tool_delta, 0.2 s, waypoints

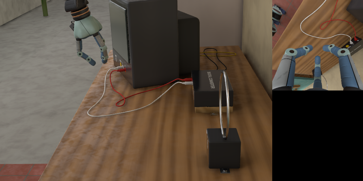R -144 368 1294, 28 96 5, 95 -28 14, 33, tips 0 -24 147, 21 13 146, -21 12 147. Base. Camera 569, -2 35 94, 100 6 0

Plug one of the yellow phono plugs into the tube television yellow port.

R500500500500500500499t500500500i500500500m500500500 B497513500
